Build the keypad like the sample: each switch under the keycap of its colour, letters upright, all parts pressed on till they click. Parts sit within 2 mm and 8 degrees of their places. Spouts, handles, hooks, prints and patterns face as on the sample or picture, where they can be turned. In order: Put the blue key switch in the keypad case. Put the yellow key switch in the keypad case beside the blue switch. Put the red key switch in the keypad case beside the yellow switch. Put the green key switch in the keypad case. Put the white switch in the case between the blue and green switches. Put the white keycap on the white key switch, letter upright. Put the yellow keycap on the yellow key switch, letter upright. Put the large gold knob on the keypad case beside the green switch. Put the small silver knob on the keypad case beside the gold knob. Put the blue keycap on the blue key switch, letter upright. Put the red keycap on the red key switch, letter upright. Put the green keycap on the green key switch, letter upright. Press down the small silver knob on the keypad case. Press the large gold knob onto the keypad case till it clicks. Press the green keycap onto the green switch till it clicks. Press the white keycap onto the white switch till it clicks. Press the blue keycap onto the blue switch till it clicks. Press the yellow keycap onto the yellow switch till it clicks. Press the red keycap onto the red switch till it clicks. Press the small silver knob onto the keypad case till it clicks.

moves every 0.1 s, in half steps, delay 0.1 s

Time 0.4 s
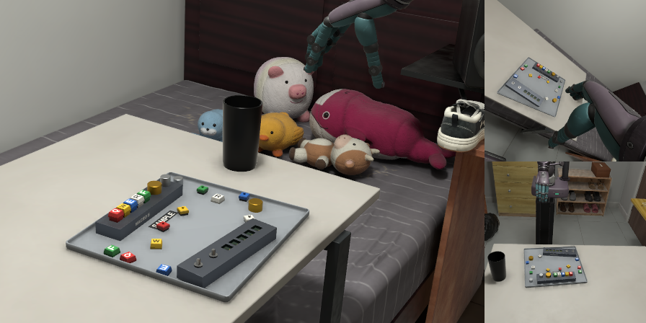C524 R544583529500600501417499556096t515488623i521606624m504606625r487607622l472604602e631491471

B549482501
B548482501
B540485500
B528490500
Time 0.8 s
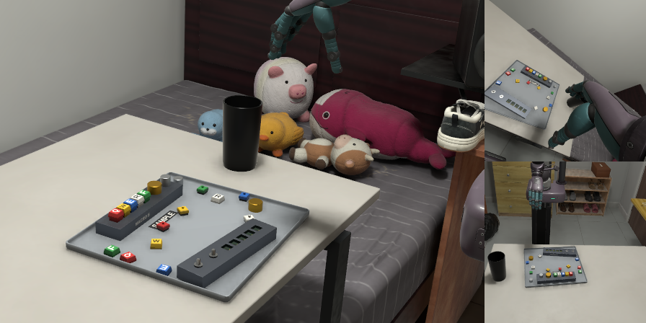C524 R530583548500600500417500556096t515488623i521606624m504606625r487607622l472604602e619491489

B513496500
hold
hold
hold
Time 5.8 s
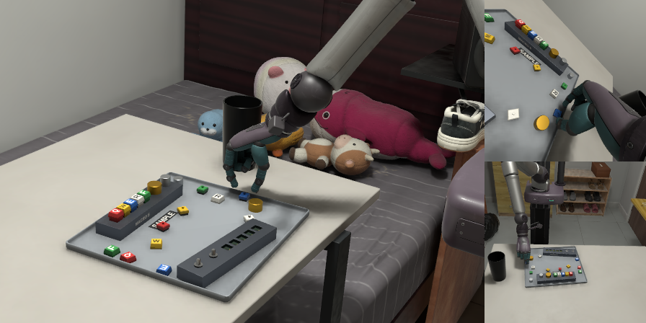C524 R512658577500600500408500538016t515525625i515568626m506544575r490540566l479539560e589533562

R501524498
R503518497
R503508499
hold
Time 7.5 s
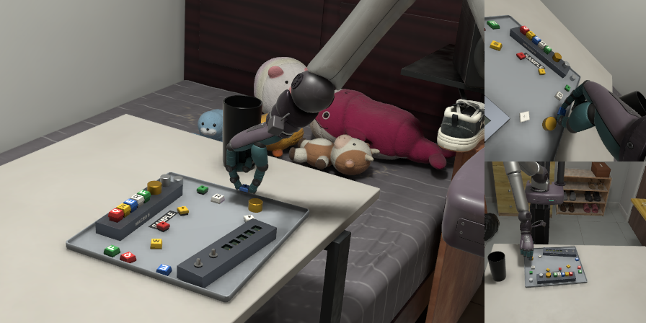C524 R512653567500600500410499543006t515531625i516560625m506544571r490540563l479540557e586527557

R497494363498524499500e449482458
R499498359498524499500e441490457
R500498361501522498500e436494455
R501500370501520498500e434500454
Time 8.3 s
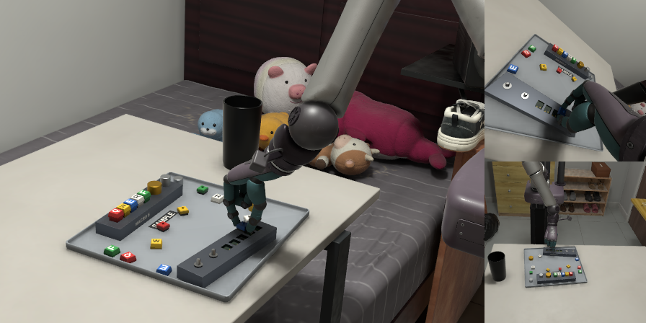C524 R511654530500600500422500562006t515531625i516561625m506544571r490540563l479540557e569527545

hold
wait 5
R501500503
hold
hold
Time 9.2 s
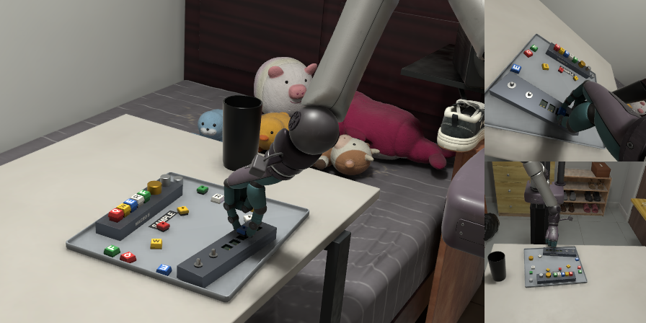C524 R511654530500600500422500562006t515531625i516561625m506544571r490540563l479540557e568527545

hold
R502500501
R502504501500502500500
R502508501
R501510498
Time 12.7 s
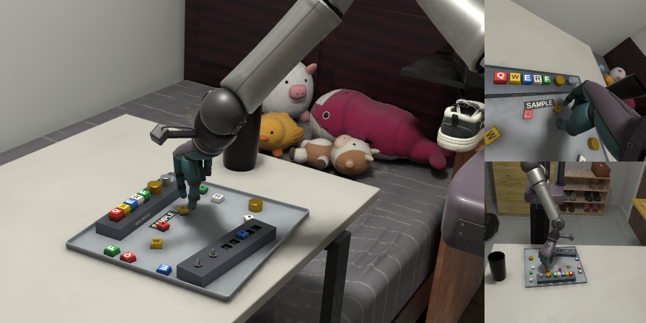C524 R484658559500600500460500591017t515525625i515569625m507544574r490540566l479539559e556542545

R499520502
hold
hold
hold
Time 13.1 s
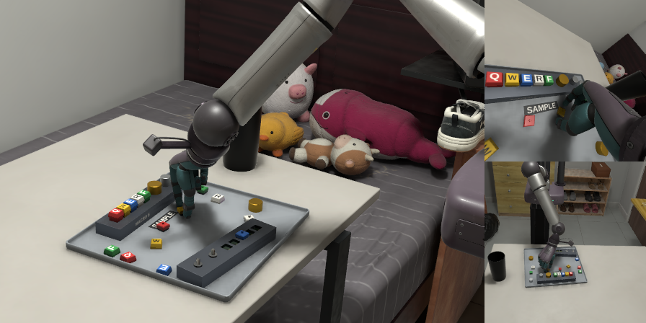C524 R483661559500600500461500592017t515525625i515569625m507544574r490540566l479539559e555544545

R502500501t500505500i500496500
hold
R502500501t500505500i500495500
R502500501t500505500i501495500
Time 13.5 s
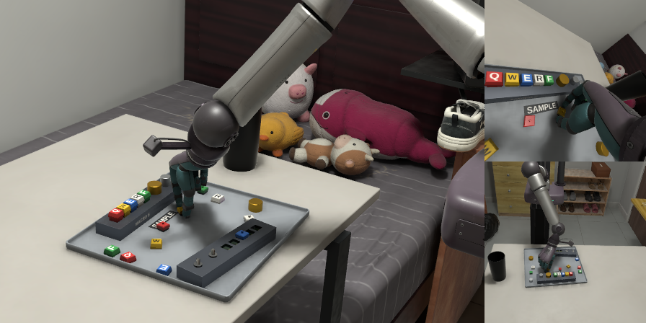C524 R483662559500600500461500592010t515529625i515565625m507544574r490540566l479539559e555544545

Rt500504500i501495500
R504496501t500505500i501495500
R505482498t500502499i500498499
R511468493500496500500t500503499i500498499m500500499r500500499l500500499
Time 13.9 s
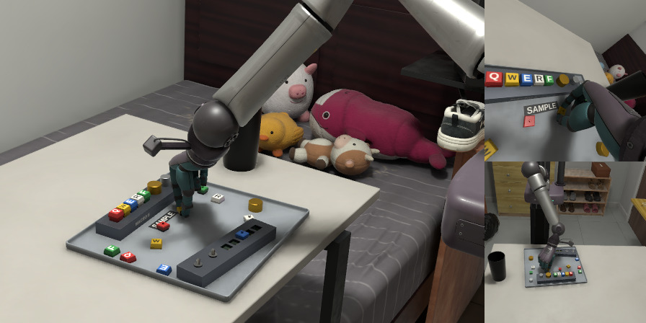C524 R483661559500600500461500592006t515532625i516562626m507544574r490540566l479539559e555543545

R532460476500486500500m500500498r500500498l500500498
R557464455500476500500m500500497r500500497
R578470437499466502500
R588474428499460502500
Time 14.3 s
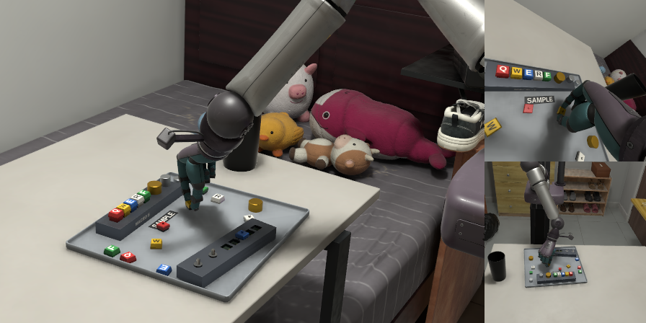C524 R490655553500600501450499587006t515532625i516562625m507544571r490540563l478539557e560534544

R593478426498458499500e551442500
R594480424498458499500e552450504
R591482427498460499500e550458508
R584486433500462500500e544468508
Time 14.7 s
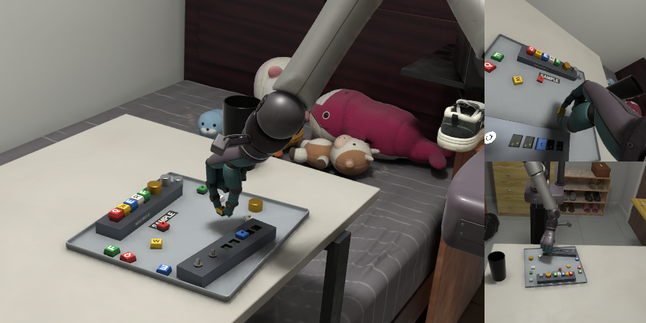C524 R506652541500600500431500572006t515532625i516562625m507544571r490540563l478539557e569525544

R561504450500472500500e526492516
R539520470500482500500
R518522485
hold
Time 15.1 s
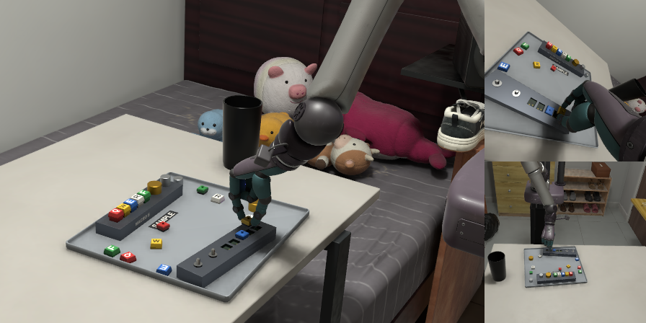C524 R514654534500600500422500562006t515532625i516562625m507544571r490540563l478539557e572525546

R503504499
hold
R502500501
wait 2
R503502499500498500500
R503506499500496500500
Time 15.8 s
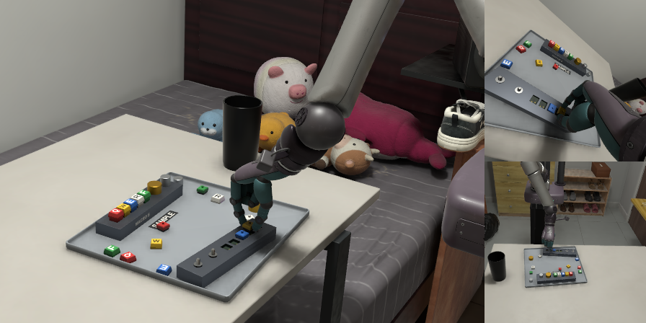C524 R514654534500600500422500562006t515532625i516562625m507544571r490540563l478539557e572526547

R503512499
R502510501
hold
hold
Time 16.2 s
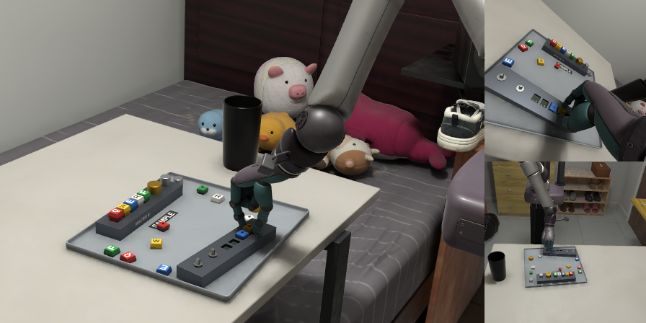C524 R514656534500600500421500561006t515532625i516562625m507544571r490540563l478539557e571528548

hold
Rt500501500i500499500
R502502501t500499500i500499500
Rt500498500i500502500
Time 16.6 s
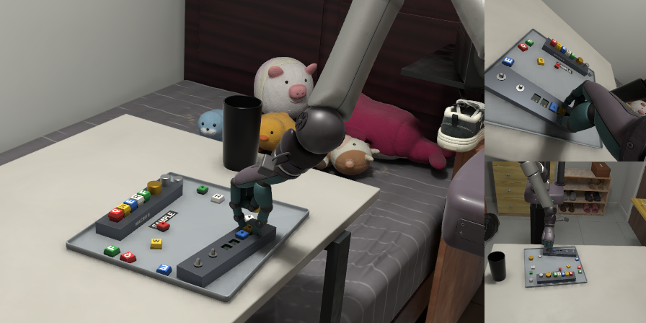C524 R514656534500600500421500561006t515532625i516562625m507544571r490540563l478539557e571528548

R504500500t500496500i500505500
Rt500491500i500509500m500500501r500500501l500500501
Rt500490500i499509500m500500502r500500502
Rt500492500i499508500l500500501
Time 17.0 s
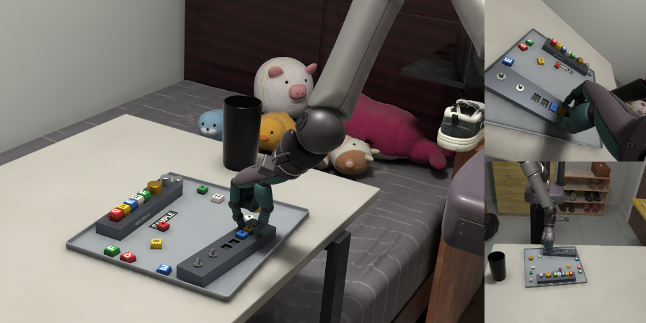C524 R514656534500600500421500561014t515527624i516567625m507544572r490540563l478539558e571528548

Rt500495500i499505500m500500502r500500502l501500501
Rt500501500
hold
R500490500t500503500l500500501
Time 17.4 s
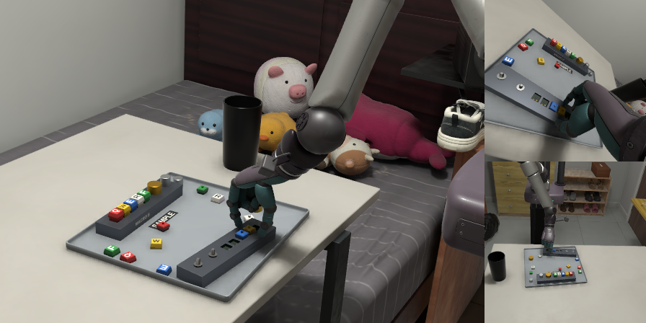C524 R514656534500600500421500561021t515522624i515573625m507544574r490540566l479539559e571528548

R500470500i499500500
R483454505500506500500i500497500
R453448513500514500500i500496500
R418464521500524500500e469486457
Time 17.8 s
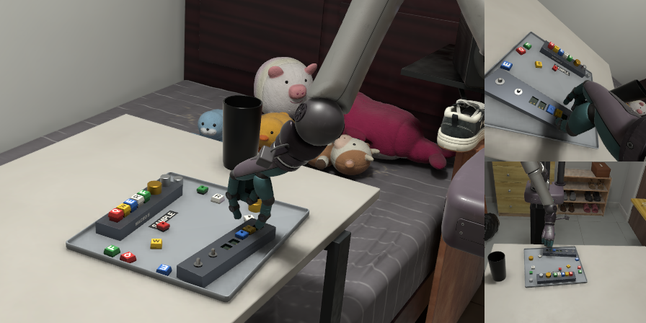C524 R511651535500600500423500563019t515524624i515571625m507544574r490540566l479539560e572523543

R392488526500532500500e445520469
R378510530500536500500
R374522530500538500500
R379530528500536500500
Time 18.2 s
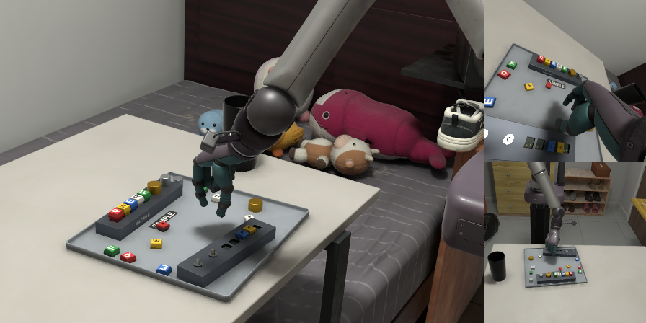C524 R491651540500600500436500577018t515524624i515570625m507544574r490540566l479539560e561528539

R390540526500532500500
R418548521500524500500
R453550513
R483540506501508503500
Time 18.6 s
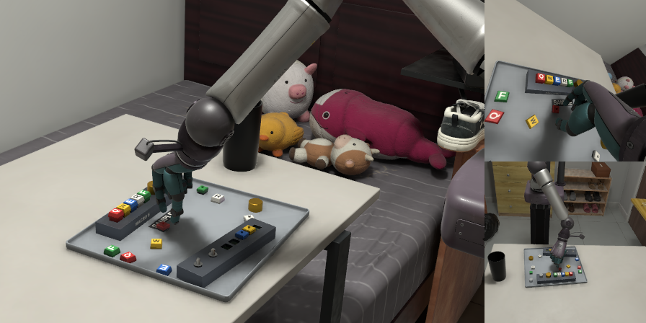C524 R476658543501600500449501586018t515524624i515570625m507544574r490540566l479539560e550541537

R497524501
hold
hold
hold
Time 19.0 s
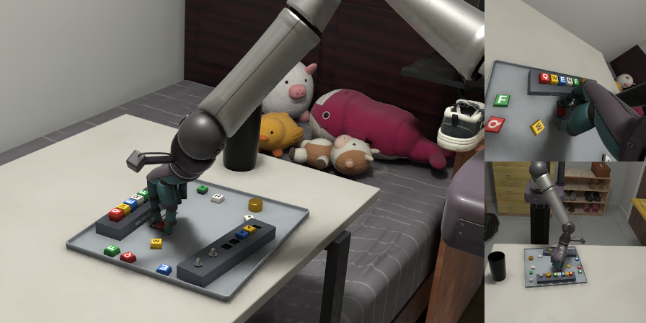C524 R475661544500600500450500587018t515524624i515570625m507544574r490540566l479539560e549544537

hold
R504500501t500505500i500496500
R503502503
Ri500495500
Rt499504500i500495500
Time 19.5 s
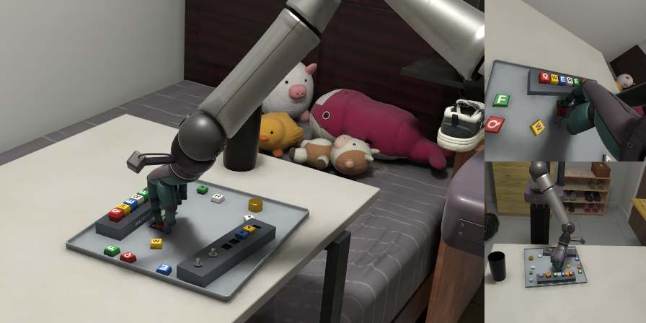C524 R475662544500600500450500587011t515529624i515566625m507544574r490540566l479539560e549544537

Rt500504500i501495500
Rt500504500i501495500
Rt500501500i500499500
R504496500t500502499i500498499m500500499r500500499l500500499
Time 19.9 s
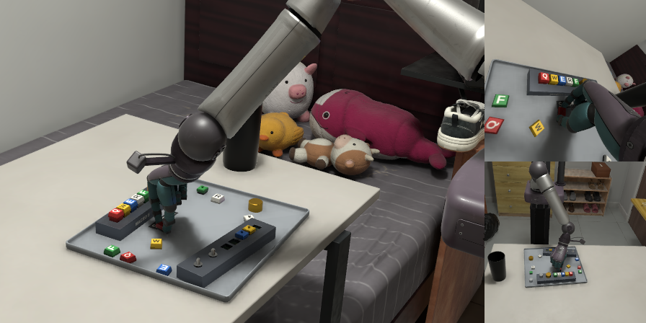C524 R475662544500600500450500587007t515531625i516563626m507544574r490540566l479539560e549544537

R506482500500498500500t500504499i500496499m500500498r500500498l500500498
R515466499m500500497r500500497
R544458495500492500500l500500498
R578458490500488500500
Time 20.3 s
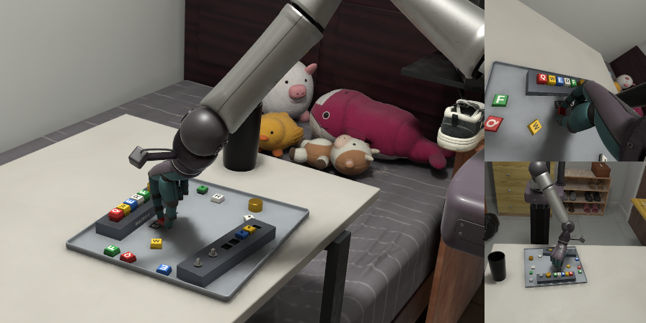C524 R477658544500600500449500586007t515531624i515562626m507544571r490540563l478539558e551540537

R607462486500484500500e561428514
R624466486498482499500
R631468484498480499500
R631472484498480499500
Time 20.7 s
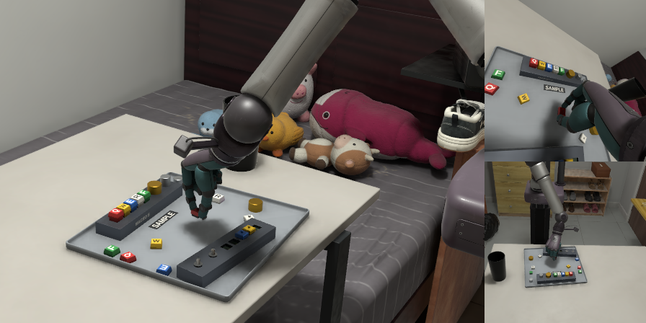C524 R493653542500600500442500581007t515531625i515562626m507544571r490540563l478539557e559531539

R625482484500480500500
R612496486500482500500e556470521
R579516488e530500528
R545530493
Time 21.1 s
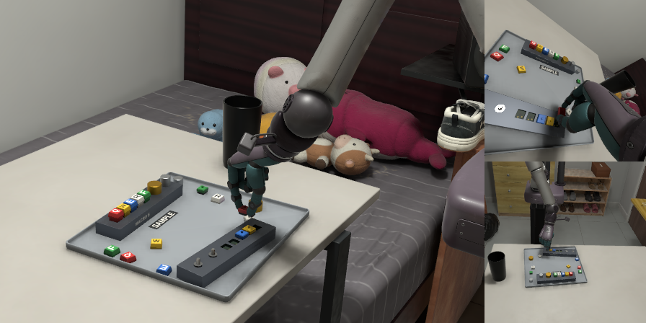C524 R515651539499600500432499574007t515531625i515562626m507544571r490540563l478539557e572521542

R518528498
R506516500
hold
hold
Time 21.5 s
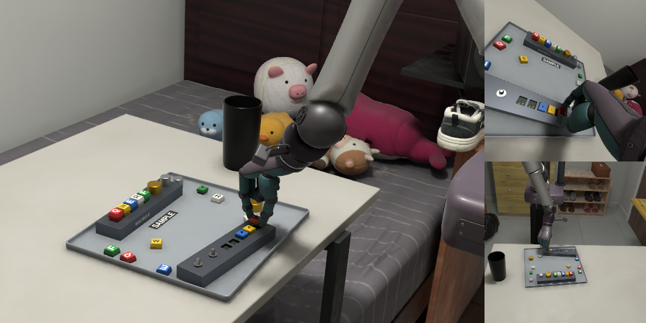C524 R517654539500600500432500573007t515531625i515562626m507544571r490540563l478539557e571524544

hold
R502502501500510500500
R502504501500520500500
R503510499500520500500
R501512498
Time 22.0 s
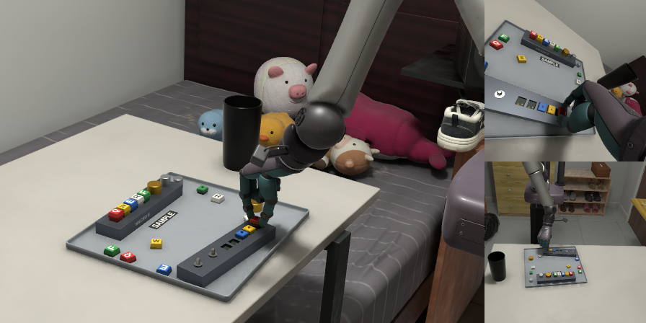C524 R517655539500600500437500578007t515531625i515562626m507544571r490540563l478539557e569525544

R503510499
hold
hold
Rt500503499m500500499
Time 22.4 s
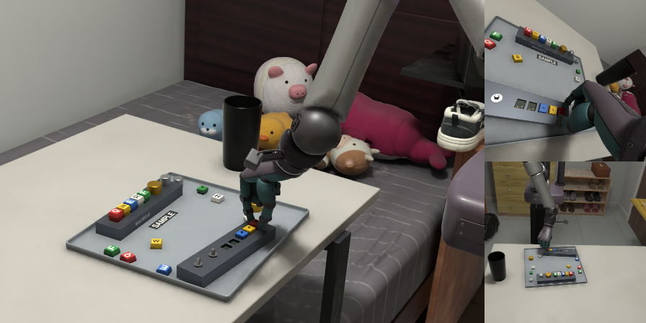C524 R517656539500600500440500580007t515531625i515562626m507544571r490540563l478539557e568526544

Rt500501500i500499500m500500499
Rt500499500i500501500m500500501
Rt500497500i500504500m500500501
Rt500495500i500506500
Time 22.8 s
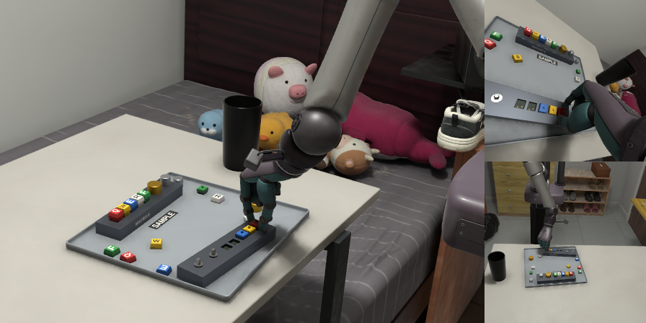C524 R517656539500600500440500580008t515530625i515562625m507544571r490540563l478539557e568526544

Rt500493500i500508500m500500501r500500502l500500501
Ri499507500m500500502l500500502
Rt500495500i499506500r500500502
Rr500500502
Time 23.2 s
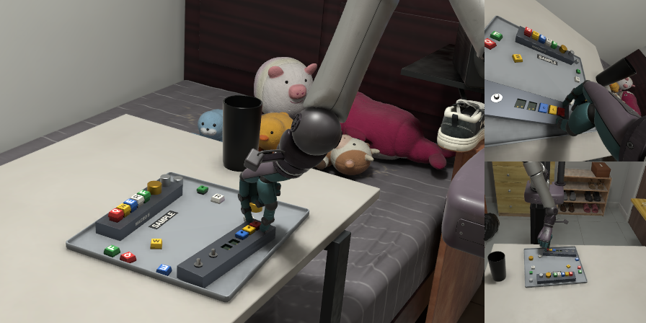C524 R517656539500600500440500580017t515524624i515569625m507544573r490540565l478539559e568526544

Rm499499501l501500501
R502498501t500503500i500499500
R502482501t500504500i500498500m500500499r500500498l501500499
R498466506500498500500m500500497l500500498
R485456531500492500500t500503500i500498500r500500498l500500498
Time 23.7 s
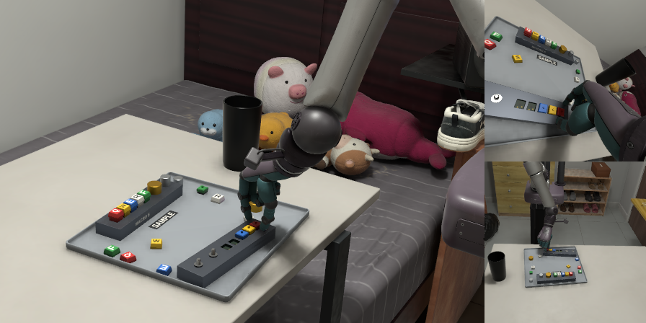C524 R517655539500600500440500580015t515526624i515569625m506544573r491540565l479539559e568526544

R467458560500484500500t500498500i500499500m500500502r500500502l500500502
R452476589500476500500m500500502l500500502e530492517
R440494606500472500500m500500502e519514530
R437508613500470500500
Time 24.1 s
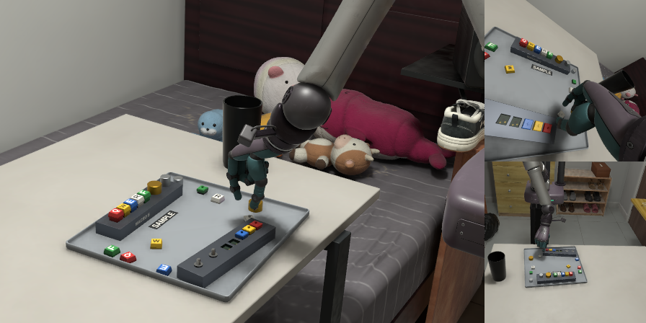C524 R509650552500600500431500572016t515525624i515568625m506543573r491540566l479539559e574522544

R435514614499468502500
R436514615501468503500
R437516613501468503500
R443526603502472501500
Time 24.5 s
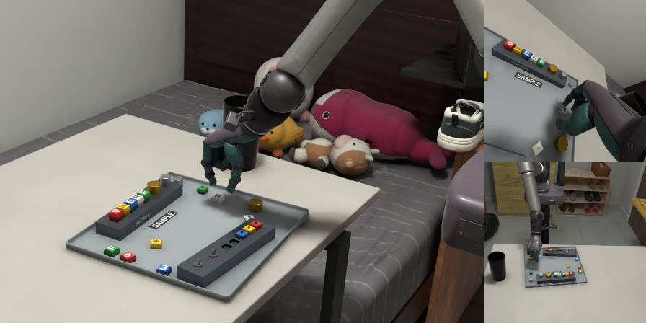C524 R498652571500600500419500558016t515525624i515568625m506543574r491540566l479539559e571528548

R451538586502476501500
R467544556
R485542529499492502500
R497528509
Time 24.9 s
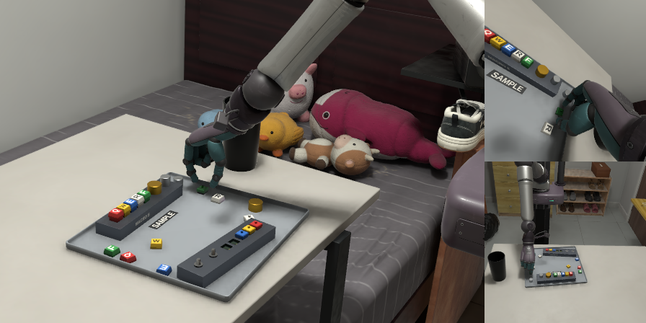C524 R491658582501600500413500549016t515525624i515568625m506543574r491540566l479539559e565535549

R501514503
hold
hold
hold
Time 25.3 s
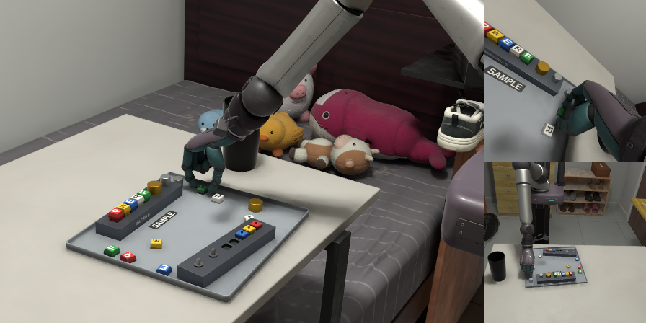C524 R491661583500600500413500549016t515525624i515568625m506543574r491540566l479539559e566539552

R503500499t500505500i500496500
R503502499
Rt500505500i500496500
R501502498t500504500i500496500
Rt500504500i500496500
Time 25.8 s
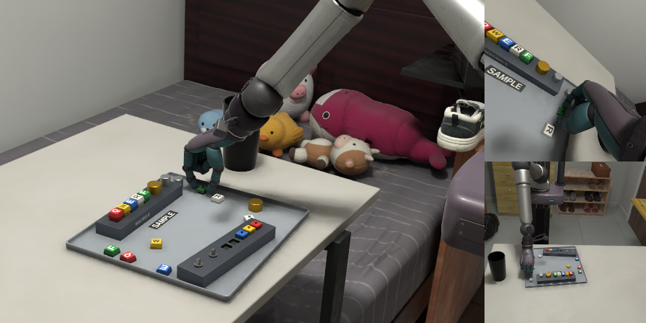C524 R491662583500600500413500549009t515530624i515564625m506543574r491540566l479539559e566539553

R501496498t500504500i500496500
R504482495t500500499i500499500
R506466483500502500500t500502499i500498499m500500499r499500498l500500499
R512462449500504500500m500500498l500500498
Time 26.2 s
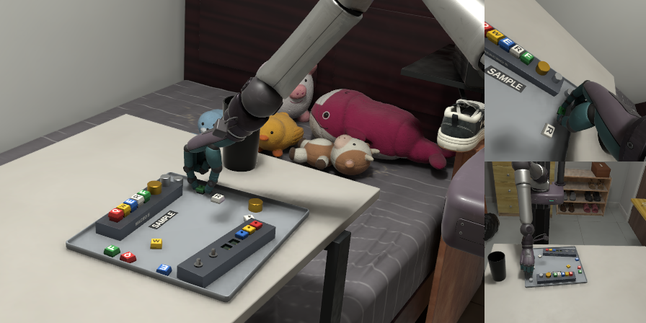C524 R491661582500600500413500549006t515532624i515562626m506543574r491540566l479539559e566537551

R520468410500506500500t500504499i500497499m500500497r500500497e527462495
R527476380500508500500r500501498l500500498e533468502
R532482367500510500500t500503500e524474498
R532484360501510498500e509476486
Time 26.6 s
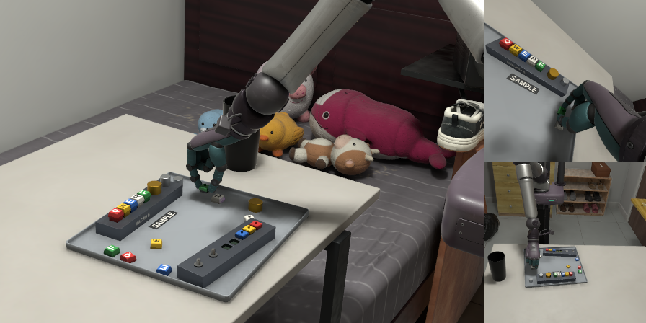C524 R494655567500600500415500552005t515532624i515562625m506544571r490540563l478539557e571531550

R532484356500510500500e496476477
R532484356500508500500e484478469
R533484359500508500500e477480464
R531486362500508500500e468484459
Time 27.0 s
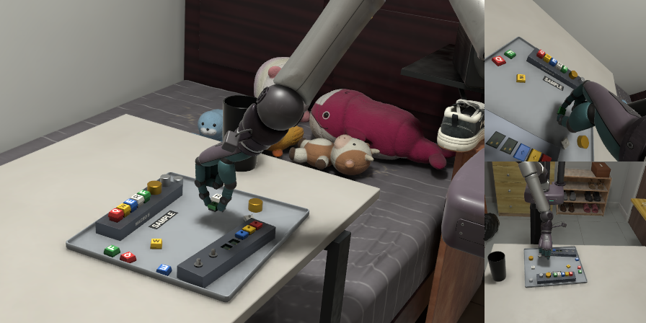C524 R499653544499600500418499557005t515532625i515562625m506544571r490541563l478539557e569527546

R530490372501510498500e465492457
R523504404
R516518438
R509518469498502499500
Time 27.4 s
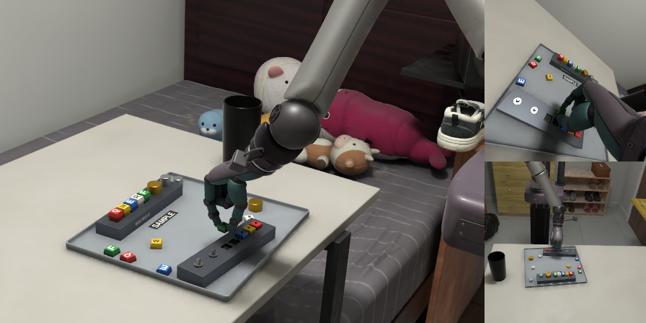C524 R503652524500600501421500561005t515532625i515562625m506544571r490541563l478539557e564527541

hold
hold
hold
hold
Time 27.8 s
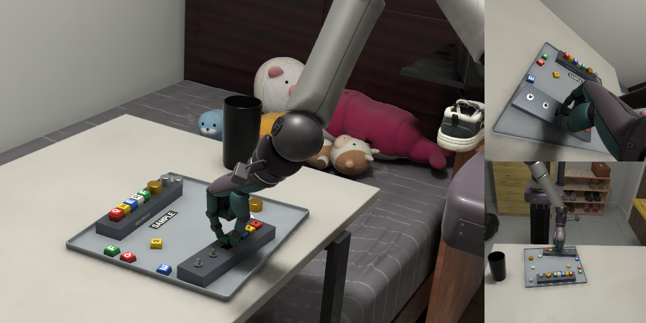C524 R504654521500600500421500561005t515532625i515562625m506544571r490541563l478539557e562529541

R504502501
R504504501
R504510500
R503512499
R503510499
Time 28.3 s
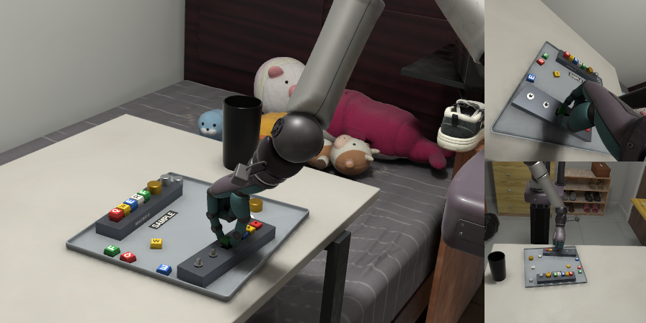C524 R504655521500600500421500561005t515532625i515562625m506544571r490541563l478539557e562530541

hold
hold
R502500501500498500500
hold
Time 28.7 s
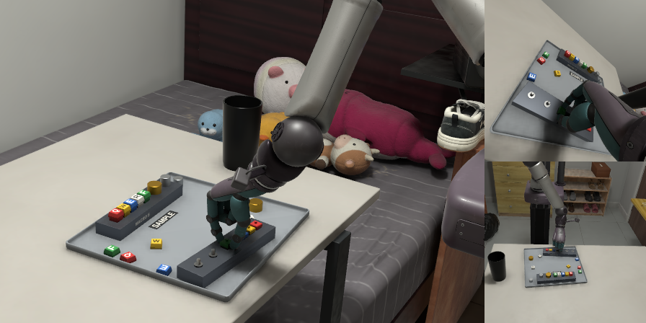C524 R504656521500600500421500561005t515532625i515562625m506544571r490541563l478539557e561530541

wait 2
Rt500502500i500499500
Rt499500500i500500501
Rt500498500i500502500
Rt500495500i500505500
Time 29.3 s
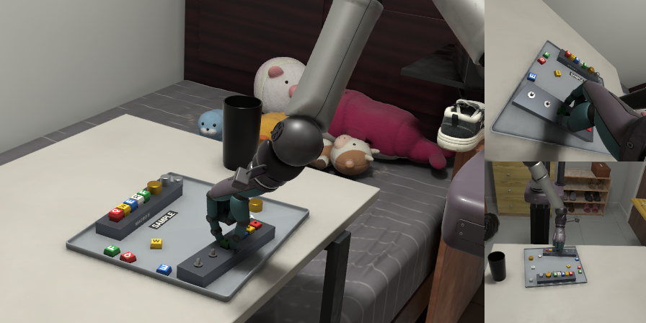C524 R504656521500600500420500561006t515531625i515561626m506543571r490541563l478539557e562530541

Rt500493500i499508500m500500501r500500501l500500501
Rt500492500i499508500m500500502r500500502l500500502
Ri499508500m500500502
Rt500496499m500500502r500500502
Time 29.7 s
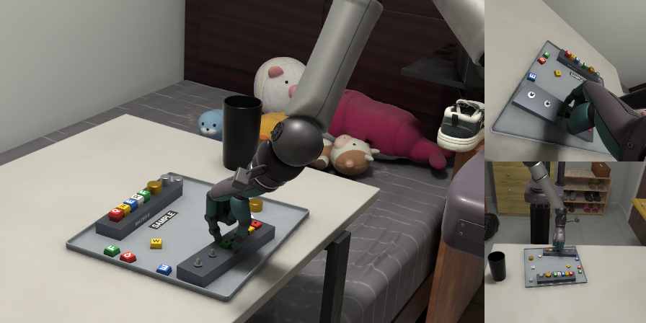C524 R504656521500600500420500561016t515525625i515568625m507543572r490541564l478539558e561530541

Rt500499500i500505501l501500501
Rt500502500
R504490501
R504474501
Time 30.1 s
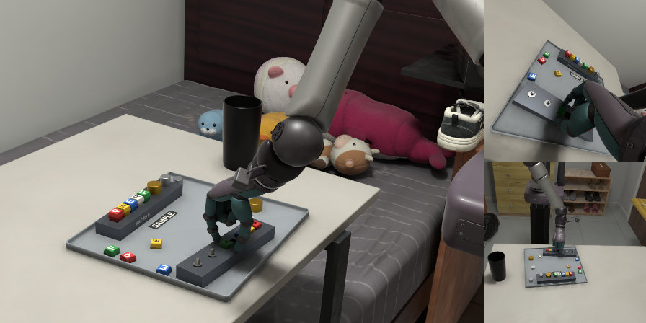C524 R504656521500600500420500561019t515523624i515570625m507543574r490541566l479539559e561530541

R506460513500490500500i500499500
R511452534499472502500i500496500
R519464558499454502500
R526482575499440502500
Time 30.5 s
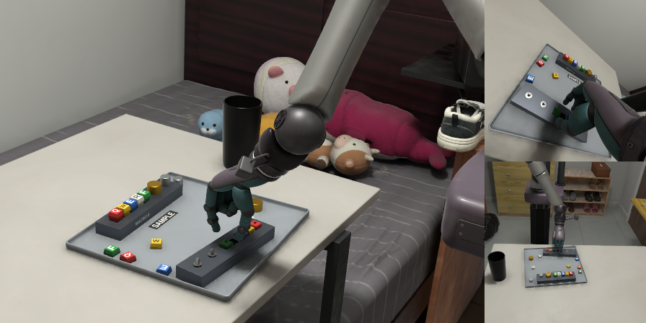C524 R505650524500600500415500553017t515525624i515571626m507543574r490541566l479539559e570523542

R529500583500432500500e590506574
R530508586500430500500
R530510586500428500500
R532510586499428502500
